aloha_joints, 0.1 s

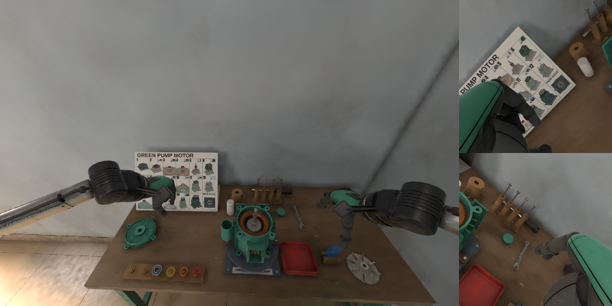R joints 46 81 -57 134 49 -61 53, 400 -241 316, 0 0 -100, 99 13 0, 96, tips 15 -13 123, 24 104 125, 7 107 125, -10 40 66, -21 39 60. L joints 18 73 -28 135 46 -68 47, 401 226 319, 1 -1 -100, -99 14 -1, 13, tips 15 -27 124, 15 -67 125, 7 -44 74, -10 -40 66, -21 -40 59. Torso joints 414. Base. Camera 93 6 732, 83 9 -56, 11 -99 0
[0.315, 1.269, -0.481, 2.351, 0.799, -1.180, 0.816, 0.14, 0.015, -0.027, 0.124, 0.015, -0.067, 0.125, 0.007, -0.044, 0.074, -0.010, -0.040, 0.066, -0.021, -0.040, 0.059, 0.794, 1.413, -0.996, 2.345, 0.847, -1.069, 0.917, 1.00, 0.015, -0.013, 0.123, 0.024, 0.104, 0.125, 0.007, 0.107, 0.125, -0.010, 0.040, 0.066, -0.021, 0.039, 0.060, 0.414, 0.000, 0.000, 0.000]

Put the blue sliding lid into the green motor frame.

[0.303, 1.287, -0.473, 2.351, 0.808, -1.161, 0.817, 0.14, 0.015, -0.027, 0.124, 0.015, -0.067, 0.125, 0.007, -0.043, 0.074, -0.010, -0.040, 0.066, -0.021, -0.040, 0.059, 0.797, 1.403, -0.996, 2.349, 0.840, -1.084, 0.923, 1.00, 0.015, -0.012, 0.123, 0.024, 0.106, 0.125, 0.007, 0.107, 0.125, -0.010, 0.040, 0.066, -0.021, 0.039, 0.060, 0.414, 0.006, -0.016, 0.029]
